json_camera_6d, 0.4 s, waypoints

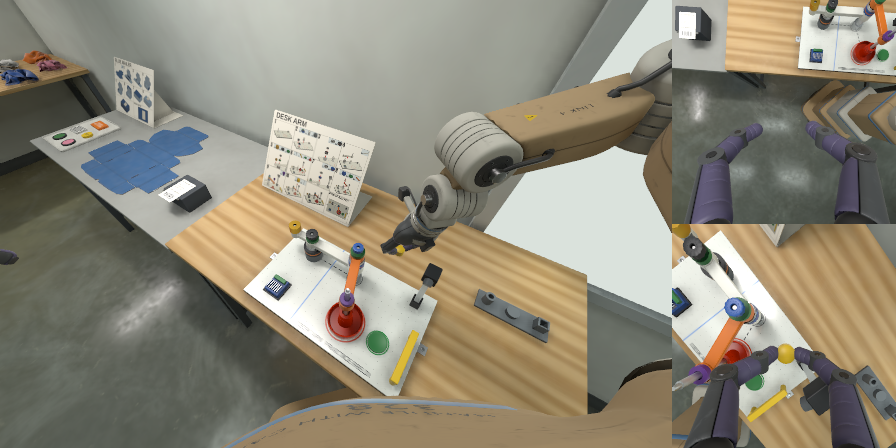R 145 57 564, -8 41 91, 96 -21 18, 15, tips 0 -13 145, 0 18 146. L -423 25 297, 13 43 89, 89 34 -30, 50, tips 0 34 146, 0 -33 147. Base. Head -13 49. Camera 1499, 0 -66 -75
{"right": {"position": [0.145, 0.057, 0.564], "rotation": [-0.269, -0.887, 0.376, 0.960, -0.214, 0.183], "gripper": 0.015, "thumb": [0.000, -0.013, 0.145], "index": [0.000, 0.018, 0.146]}, "left": {"position": [-0.423, 0.025, 0.297], "rotation": [0.433, -0.836, 0.337, 0.891, 0.343, -0.297], "gripper": 0.050, "thumb": [0.000, 0.034, 0.146], "index": [0.000, -0.033, 0.147]}, "base": [0.000, 0.000, 0.000], "head": [-0.222, 0.849]}

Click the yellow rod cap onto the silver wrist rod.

{"right": {"position": [0.058, 0.104, 0.493], "rotation": [-0.334, -0.868, 0.368, 0.937, -0.264, 0.227], "gripper": 0.000, "thumb": [0.000, 0.013, 0.129], "index": [0.000, -0.023, 0.121]}, "left": {"position": [-0.424, 0.026, 0.297], "rotation": [0.433, -0.837, 0.335, 0.891, 0.342, -0.297], "gripper": 0.050, "thumb": [0.000, 0.034, 0.146], "index": [0.000, -0.033, 0.147]}, "base": [0.000, 0.000, 0.000], "head": [-0.221, 0.849]}
